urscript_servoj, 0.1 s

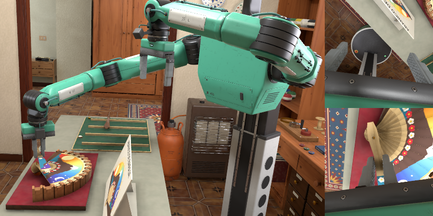R joints 66 35 -71 53 -108 83 119, 735 -369 120, -1 -1 -100, -98 22 1, 15. L joints 106 17 -86 99 107 -97 84, 499 -8 460, 0 0 -100, 0 -100 0, 110. Torso joints 752. Base. Camera 1213 806 672, -65 -70 -27, -74 66 7
servoj([1.1531, 0.6023, -1.2376, 0.9286, -1.8927, 1.4503, 2.0803]) # right
rq_move(221) # right
servoj([1.8485, 0.2931, -1.4940, 1.7303, 1.8612, -1.6862, 1.4640]) # left
rq_move(0) # left
set_torso([0.752])
set_base([0.000, 0.000, 0.0000])

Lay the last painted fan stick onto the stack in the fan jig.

servoj([1.1581, 0.5257, -1.2476, 0.7969, -1.9065, 1.4102, 2.0241]) # right
rq_move(255) # right
servoj([1.8490, 0.2913, -1.4937, 1.7302, 1.8619, -1.6862, 1.4656]) # left
set_base([0.000, 0.000, -0.0001])
